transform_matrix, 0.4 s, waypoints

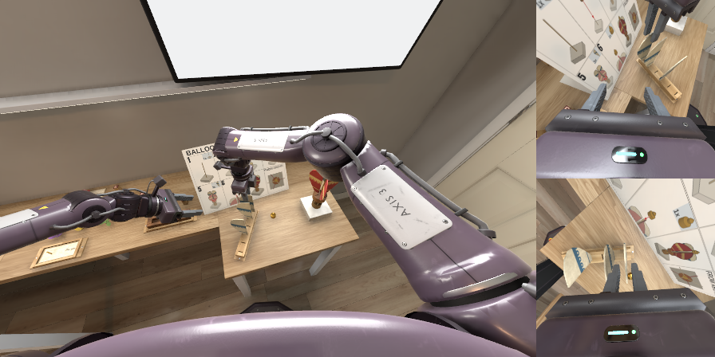R 544 62 146, -1 -4 -100, 96 -27 0, 20. L 490 248 176, 41 -59 -69, -82 -57 0, 68. Base. Camera 133 -1 730, 65 -4 -76, -5 -100 0
right matrix: 0.265 0.964 -0.011 0.544 0.963 -0.265 -0.038 0.062 -0.039 -0.001 -0.999 0.146; gripper: 0.020
left matrix: 0.398 -0.819 0.413 0.490 -0.564 -0.573 -0.595 0.248 0.724 0.004 -0.690 0.176; gripper: 0.068
base: 0.000 0.000 0.000

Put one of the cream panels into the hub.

right matrix: 0.264 0.964 -0.010 0.545 0.964 -0.264 -0.038 0.062 -0.039 0.001 -0.999 0.118
left matrix: 0.403 -0.814 0.417 0.491 -0.565 -0.580 -0.586 0.248 0.719 0.000 -0.695 0.177
